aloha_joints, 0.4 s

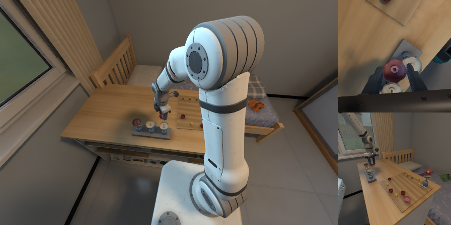R joints -38 22 119 -1 39 88, 413 275 173, 1 -1 -100, -75 -66 0, 46. Torso joints 533. Base. Camera -3 163 757, 60 11 -79, 17 -98 0
[-0.666, 0.384, 2.077, -0.017, 0.680, 1.531, 0.42, 0.533, 0.000, 0.000, 0.000]

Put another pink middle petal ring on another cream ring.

[-0.801, 0.414, 2.021, -0.007, 0.706, 1.657, 0.33, 0.533, 0.000, 0.000, 0.000]
